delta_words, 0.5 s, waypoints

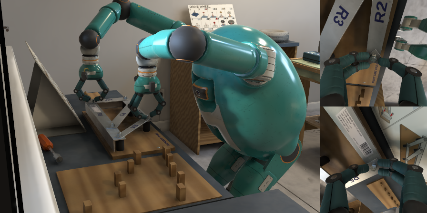R -254 446 1473, 0 100 0, -99 0 11, 17, tips 0 -18 129, 12 16 130, -12 16 130. L -39 448 1294, 0 100 0, 89 0 46, 17, tips 0 18 129, 12 -16 131, -12 -16 131. Base. Camera 504, 0 30 95, 100 -1 0

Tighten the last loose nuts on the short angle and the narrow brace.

R right 5 away 2 ccw 62 open 1t500499500i500500500m500501501 L right 2 away 5 ccw 62 open 1t500500500i500500500m500500500 B500500500
